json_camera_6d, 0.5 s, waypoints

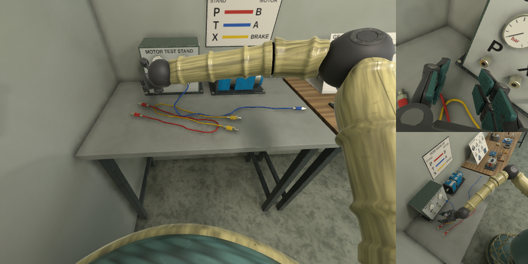R -213 -216 723, -42 -12 90, 87 -35 35, 50. Camera 1322, 0 -72 -70
{"arm": {"position": [-0.213, -0.216, 0.723], "rotation": [-0.273, -0.929, -0.248, 0.868, -0.349, 0.354], "gripper": 0.050}}

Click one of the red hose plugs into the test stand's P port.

{"arm": {"position": [-0.231, -0.189, 0.724], "rotation": [-0.463, -0.796, -0.389, 0.516, -0.600, 0.612], "gripper": 0.050}}
